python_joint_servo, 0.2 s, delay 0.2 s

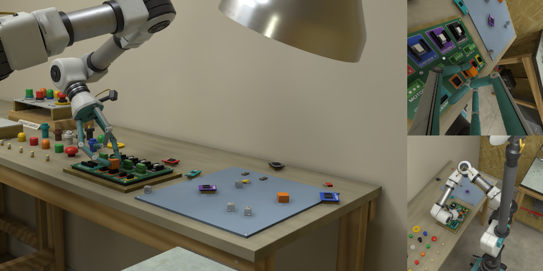R joints 112 16 -121 110 -83 105 59, 389 -177 53, -2 -71 -70, -87 -34 36, 41, tips 0 -18 200, -38 -22 123, -15 10 200. Torso joints 281. Base. Camera -448 -1244 418, 72 66 -22, 67 -74 2
arm.servo_j([1.954, 0.271, -2.118, 1.925, -1.453, 1.841, 1.032])
arm.gripper.move(0.041)
arm.move_thumb(0.000, -0.018, 0.200)
arm.move_index(-0.038, -0.022, 0.123)
arm.move_middle(-0.015, 0.010, 0.200)
torso.move(0.281)
base.move(0.000, 0.000, 0.000)

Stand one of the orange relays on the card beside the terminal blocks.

arm.servo_j([1.970, 0.255, -2.157, 1.923, -1.444, 1.800, 1.030])
arm.gripper.move(0.025)
arm.move_thumb(0.000, -0.011, 0.198)
arm.move_middle(-0.007, 0.001, 0.196)
torso.move(0.282)
